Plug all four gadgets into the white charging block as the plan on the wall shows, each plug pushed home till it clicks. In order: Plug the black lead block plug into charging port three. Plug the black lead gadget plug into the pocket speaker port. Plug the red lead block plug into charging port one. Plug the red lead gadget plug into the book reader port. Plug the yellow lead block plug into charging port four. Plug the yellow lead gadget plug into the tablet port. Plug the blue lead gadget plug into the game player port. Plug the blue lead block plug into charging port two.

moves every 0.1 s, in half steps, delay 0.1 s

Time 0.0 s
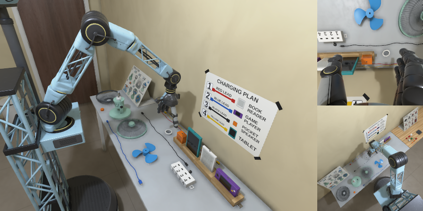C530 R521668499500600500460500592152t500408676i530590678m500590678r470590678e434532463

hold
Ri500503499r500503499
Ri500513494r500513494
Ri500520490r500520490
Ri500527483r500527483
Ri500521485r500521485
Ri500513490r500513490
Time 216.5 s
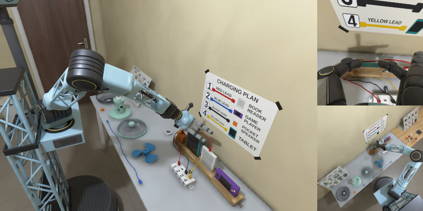C530 R560673482565568533548496412039t500467658i530620661m500530660r470624657e440553409

R503498503496500509500i500503497
R503490505495502507500i500505496
R501498506495500507500i500503497
R500506508496500509500
R501504506496500509500i500505496
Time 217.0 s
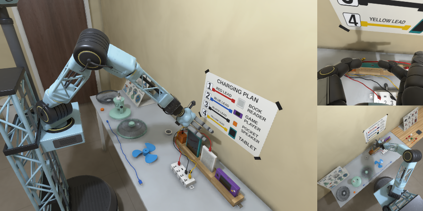C530 R560673483560574531549498413040t500467658i530620661m500530660r470624657e441543431

R503490505495500507500i500505496
R503486505495502507500
R503494505496502509500
R501496506494500509500
R501496506494500509500
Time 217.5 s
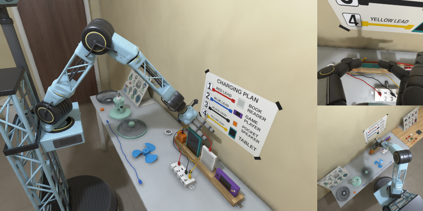C530 R561671484554579529549498413040t500467658i530624657m500530660r470624657e440537454

R502494508496500509500
R504498507494500511500
R504498507493500514500
R504494511493500516500
R504496509495502513500
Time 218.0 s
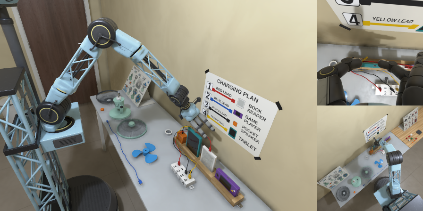C530 R562670486545586525549500413040t500467658i530624657m500530660r470624657e441537471

R503498505496502509500
R500498502497500505500
R500498500
hold
hold
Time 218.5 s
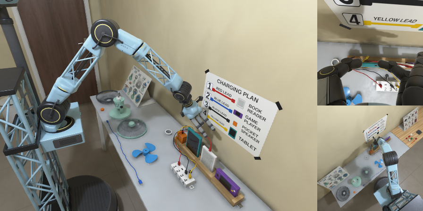C530 R562669487541588523548500413040t500467658i530624657m500530660r470624657e442538476

hold
R490496500495488503500t500503500m500498500
R480490500487474507500t500506500m500495500
R474484501483462508500
R470484502479454508500t500504500m500495500
R468488503479450508500t500498500m500499500
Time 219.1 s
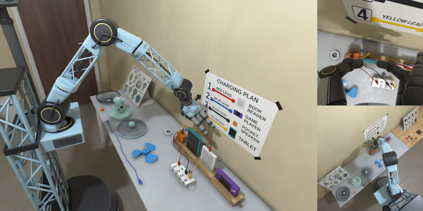C530 R557667487533592522566495425030t500472658i530624657m500526660r470624657e440537477

R468490505479448507500t500500499i500499501m500496498r500498502
R473492506478450505500t500499500i500500499m500499500r500501500
R475494507478450503500
R475498509480450500500t500503499i500499501m500495499r500497502
R475500509479450498500t500502500i500503497m500500501r500499500
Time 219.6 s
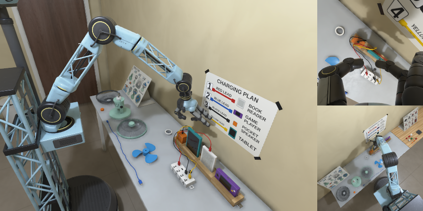C530 R549665489520597515593486467028t500472658i530621660m500523660r470624657e438535478

R477500509477450497500t500503499m500498499
R480500512476450495500t500501501i500504496m500503501r500503497
R480504512476452495500i500505496r500503497
R482506510474452495500m500502501r500506495
R484506514474452495500i500503497
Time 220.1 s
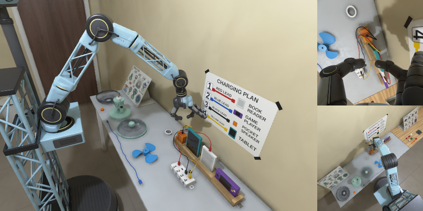C530 R544666491520598504597480516026t500474658i530623658m500523660r470618663e434533482

R484508514474454495500r500507493
R484508514472454494500r500503497
R484510514470454494500r500502498
R487510515471456496500
R486512513471458496500r500504496
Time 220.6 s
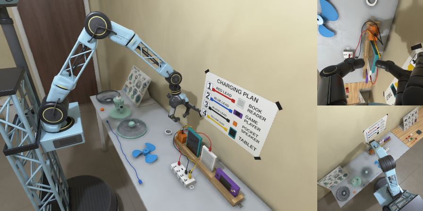C530 R540668494527596489578485561026t500474658i530625657m500523660r470622660e430531489

R490510512473464498500
R490508510477472499500
R493506508483480497500r500503497
R497504503489486498500
R498502502494492499500r500503497
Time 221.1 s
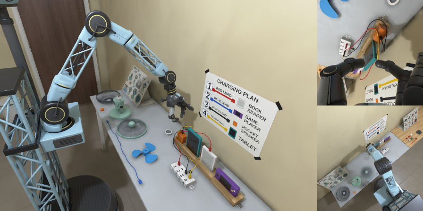C530 R537670497533592479557498582026t500474658i530625657m500523660r470621660e427532496

hold
hold
R498498500r500503497
hold
hold
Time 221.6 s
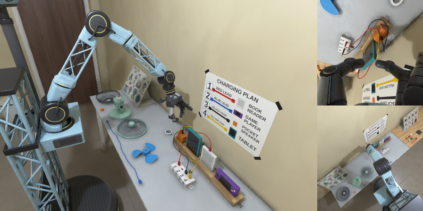C530 R537670497534591477556500583026t500474658i530625657m500523660r470620661e427532497

Rr500503497
hold
R502502500r500503497
R511516506504500499500r500506495
R523532511505500497500
R528540515505500497500r500505496
R526538517505500497500r500503497
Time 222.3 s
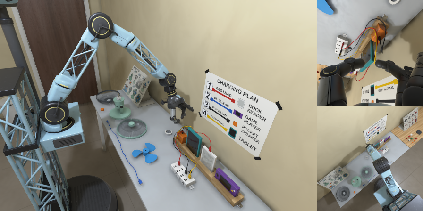C530 R541676499535592480556497583026t500474658i530625657m500523660r470623658e432535498

R523530511505500495500
R516522507
R507510505503500497500
hold
hold
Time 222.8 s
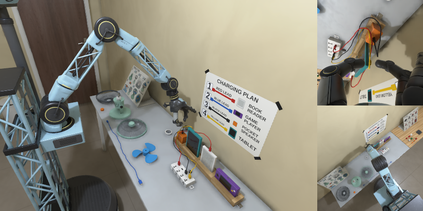C530 R545681501537591483556493583026t500474658i530625657m500523660r470625657e436538500

hold
hold
R505512497
R513526493
R517534492
R515530493
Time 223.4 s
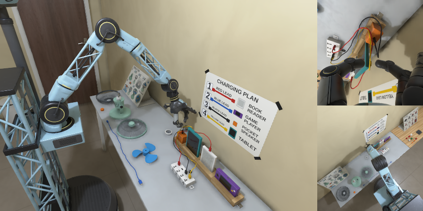C530 R547685500537591483556493583026t500474658i530625657m500523660r470625657e439541500

R513524495
R511520496
R505514497
hold
hold
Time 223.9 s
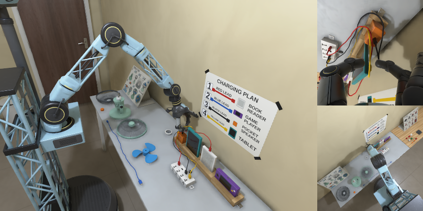C530 R549690499537591483556493583026t500474658i530625657m500523660r470625657e443545501

hold
Rt500504500m500496500
Rt500505500m500495500
Rt500505500m500495500
Rt500504500m500495500
Rt500503500m500495500
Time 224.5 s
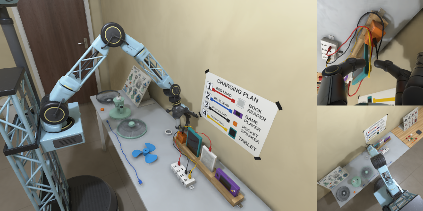C530 R549690499537591483556493583017t500479658i530625657m500519660r470625657e443545501

Rt500503500m500495500
Rt500504499m500495500
Rt500504499m500495500
Rt500504500m500495500
Rt500504500m500495500
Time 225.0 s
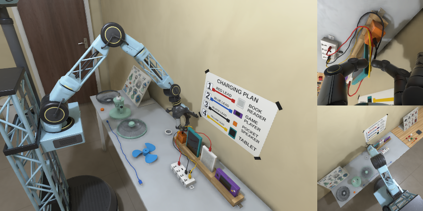C530 R549690499537591483556493583005t500483658i530625657m500511660r470625657e443545501

Rt500504500m500495500
Rt500505499m500494499
Rt500503499m500497499
Rt500504497i500498502m500494496r500498502
Rt500507496i500493506m500489494r500493506
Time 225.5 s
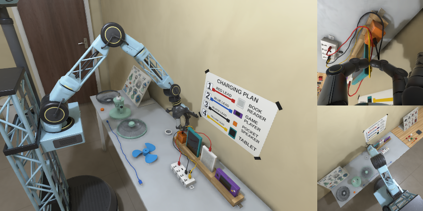C530 R549690499537591483556493583000t500485659i530625657m500509662r470625657e443545501

Rt500509495i500493506m500486492r500493506
Rt500508495i500492506r500492506
Ri500492506r500492506
Ri500492506r500492506
Ri500492505r500492505
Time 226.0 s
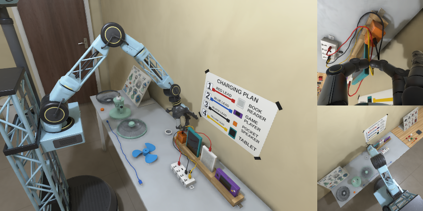C530 R549690499537591483556493583000t500486658i530614666m500508661r470614666e443545501

Ri500492505r500492505
Ri500492505r500492505
Ri500492505r500492505
Ri500493504r500493504
hold
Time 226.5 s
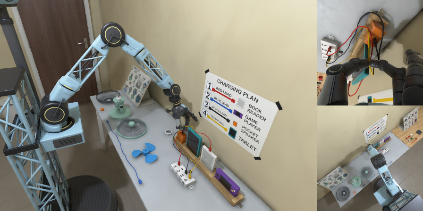C530 R549690499537591483556493583000t500486658i530601674m500508661r470601674e443545501

R500496500
R500484500i500498500r500498501
R500472500
R498464500i500498501
R498460502i500498501
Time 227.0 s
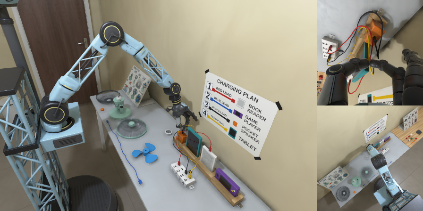C530 R549686499537591483556493583000t500486658i530597675m500508661r470598676e440542499

R497450503r500499500
R495444503
R493442504r500499500
R493448506r500498500
R495458505
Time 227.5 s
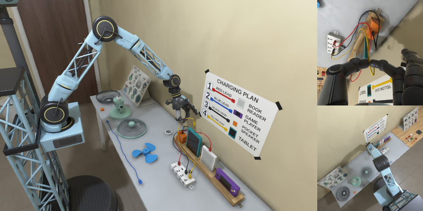C530 R548672500538591483556492583000t500486658i530595676m500508661r470596676e433535496

R497470503
R500486502
hold
hold
hold
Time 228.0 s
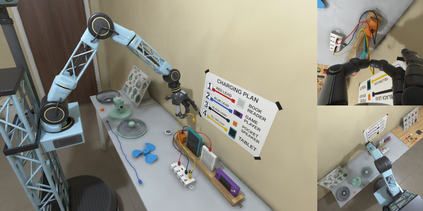C530 R547667501537591483556493583000t500486658i530595676m500508661r470594676e431534495

hold
hold
R498500498
R484502493502508502500
R470504484505518503500
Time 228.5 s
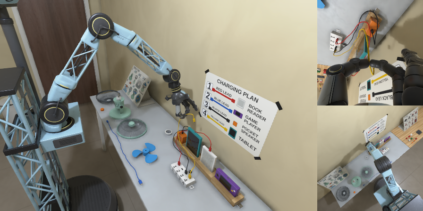C530 R547667500537591483556493582000t500486658i530595676m500508661r470594676e431533495

R456506477507526503500
R447510472507534503500
R446512468507536503500
R448516468509536504500
R450518466509536502500
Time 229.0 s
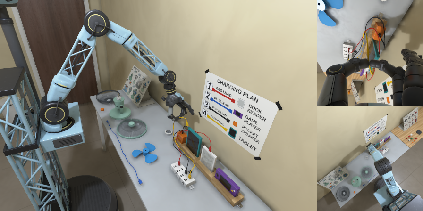C530 R534670493530593480577489563000t500486658i530595676m500508661r470594676e426530495

R453518463507536503500
R456522466509536502500
R459526462508536500500
R463528459508536500500
R465528460508536500500
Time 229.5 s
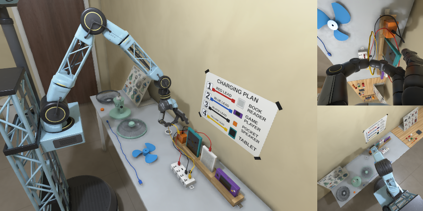C530 R522676483522595479594485532000t500486658i530595676m500508661r470594676e424529495

R468532458508536500500
R470534453508534498500
R472536453508534498500
R474538452508536498500
R477538448508536498500
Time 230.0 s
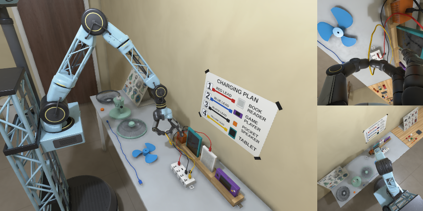C530 R513685471516597480599483498000t500486658i530595676m500508661r470594676e428531493

R478538443507536496500
R477536439507536496500
R478536435507534496500
R478538425507534494500
R481538418505536495500
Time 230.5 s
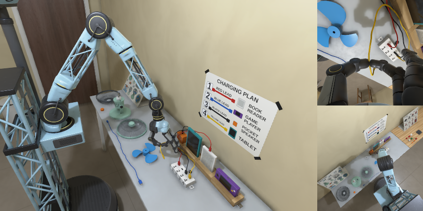C530 R507696455513598482591481464000t500486658i530595676m500508660r470594676e435534486

R484536414505534495500
R486534413505532495500
R487528419505528493500
R488522435505524495500
R490516455503516497500
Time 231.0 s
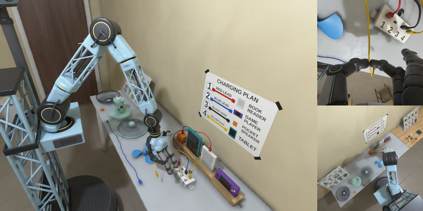C530 R503705432512598483576479438000t500486658i530595676m500508660r470594676e443538472

R495512468502510498500
R499506484500506498500
hold
hold
hold
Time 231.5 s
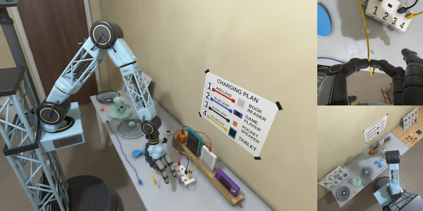C530 R503707427513598483571479432000t500486658i530595676m500507660r470594676e444539469

hold
hold
hold
R500520502
R500540502500500498500
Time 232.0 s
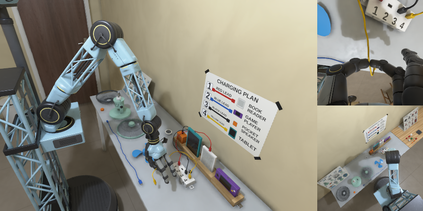C530 R503707427513598483571479432000t500486658i530595676m500507660r470594676e445540469

R503552503
R503550503498500498500
R506542509
R510532516498500498500
R512522520496500499500
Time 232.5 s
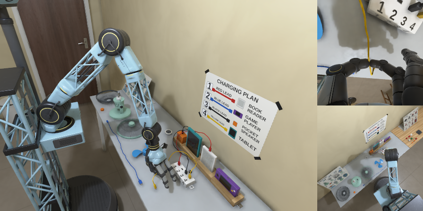C530 R504720428513597482570478432000t500486658i530595676m500507660r470594676e454548470

R515514521496500501500
R517512523496502501500
R517510521496502501500
R515508523494500501500
R515506523494500501500
